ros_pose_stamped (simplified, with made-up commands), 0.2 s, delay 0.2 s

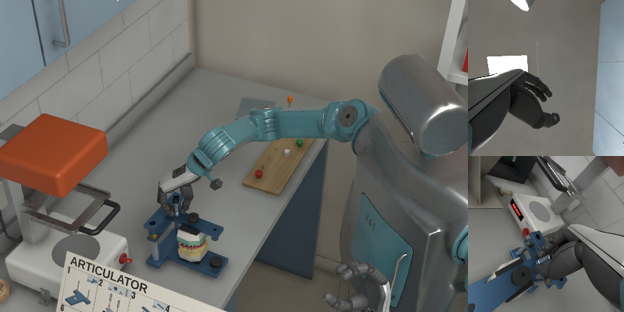R 483 -358 1063, 0 0 -100, 91 -41 0, 10, tips 15 33 124, 24 58 125, 6 58 126. L 384 216 1344, 85 -6 52, 53 9 -84, 36, tips 15 -21 124, 24 -72 126, 6 -72 125. Base. Camera 841 831 2207, -31 -72 -62, -92 40 0
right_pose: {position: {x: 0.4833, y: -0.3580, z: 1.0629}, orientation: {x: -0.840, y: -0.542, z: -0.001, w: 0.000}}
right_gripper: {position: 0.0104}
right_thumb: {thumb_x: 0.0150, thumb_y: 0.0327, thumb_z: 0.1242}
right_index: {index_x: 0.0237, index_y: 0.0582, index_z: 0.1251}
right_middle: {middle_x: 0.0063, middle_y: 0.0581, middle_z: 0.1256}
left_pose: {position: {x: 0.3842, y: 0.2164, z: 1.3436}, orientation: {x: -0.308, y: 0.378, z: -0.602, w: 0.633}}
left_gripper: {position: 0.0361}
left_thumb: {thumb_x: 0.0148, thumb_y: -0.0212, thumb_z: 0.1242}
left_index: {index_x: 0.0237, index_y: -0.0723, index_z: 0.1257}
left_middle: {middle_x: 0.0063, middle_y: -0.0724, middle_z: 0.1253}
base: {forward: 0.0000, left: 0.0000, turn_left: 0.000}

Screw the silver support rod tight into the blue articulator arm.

right_pose: {position: {x: 0.4834, y: -0.3579, z: 1.0657}, orientation: {x: -0.814, y: -0.581, z: 0.002, w: 0.000}}
right_gripper: {position: 0.0152}
right_thumb: {thumb_x: 0.0149, thumb_y: 0.0304, thumb_z: 0.1241}
right_index: {index_x: 0.0238, index_y: 0.0613, index_z: 0.1252}
right_middle: {middle_x: 0.0063, middle_y: 0.0614, middle_z: 0.1256}
left_pose: {position: {x: 0.3841, y: 0.2163, z: 1.3436}, orientation: {x: -0.308, y: 0.378, z: -0.602, w: 0.633}}
base: {forward: 0.0000, left: 0.0002, turn_left: 0.000}
